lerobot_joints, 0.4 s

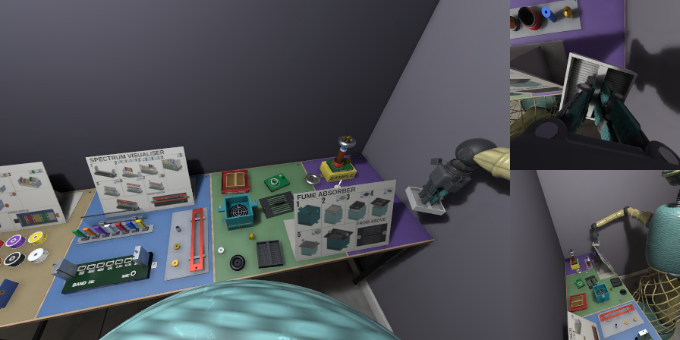R joints 116 78 49 99 -87 -74 -154, 653 -615 226, 1 0 -100, -13 -99 0, 11. Torso joints 833. Base. Head 6 46. Camera 130 6 851, 69 7 -72, 10 -99 0
{"j1.pos": 116.1, "j2.pos": 78.1, "j3.pos": 49.2, "j4.pos": 98.7, "j5.pos": -87.1, "j6.pos": -73.9, "j7.pos": -154.0, "grip.pos": 10, "t1.pos": 833.0, "forward.pos": 0.0, "left.pos": 0.0, "turn_left.pos": 0.0, "pan.pos": 5.8, "tilt.pos": 45.8}

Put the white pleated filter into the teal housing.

{"j1.pos": 120.4, "j2.pos": 76.5, "j3.pos": 54.3, "j4.pos": 101.3, "j5.pos": -84.3, "j6.pos": -83.1, "j7.pos": -152.7, "grip.pos": 0, "t1.pos": 833.6, "forward.pos": -0.1, "left.pos": 0.0, "turn_left.pos": 0.0, "pan.pos": 5.9, "tilt.pos": 45.9}
